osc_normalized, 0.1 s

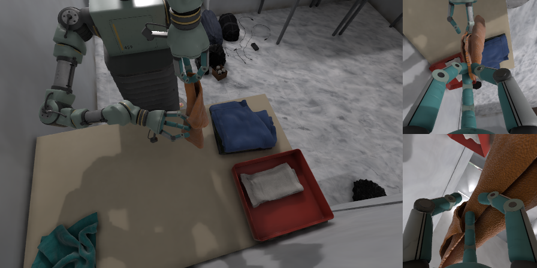R 547 118 235, 41 90 -17, -91 41 0, 31, tips 0 -24 147, 20 12 146, -21 12 147. L 524 137 490, 5 5 -100, -99 -10 -6, 1, tips 0 8 147, 7 -5 148, -4 -8 147. Base. Camera 887 47 897, -41 16 -90, 26 96 5

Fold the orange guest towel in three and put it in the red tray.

[-0.009, 0.005, 0.022, 0.000, 0.000, 0.000, 0.55, 0.000, 0.000, 0.000, 0.000, 0.000, 0.000, 0.000, 0.000, 0.000, 0.000, 0.000, 0.000, 0.000, 0.000, 0.000, 0.47, 0.000, 0.000, 0.000, 0.000, 0.000, 0.000, 0.000, 0.000, 0.000, 0.000, 0.000, 0.000]
